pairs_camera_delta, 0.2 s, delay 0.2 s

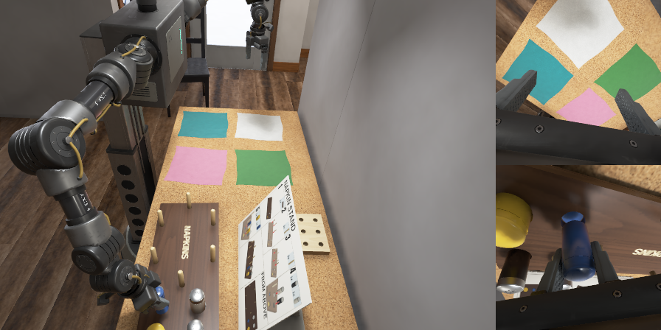R -241 365 854, 30 56 78, -53 -58 62, 35. L 34 -479 1415, -6 76 65, 53 58 -62, 110. Base. Camera 934, 6 -76 -65

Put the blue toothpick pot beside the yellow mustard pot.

R: position x=+0 y=+4 z=+2 grip=-10 | L: position x=+0 y=+0 z=+0 | base forward=+0 left=+0 turn_left=+0.0
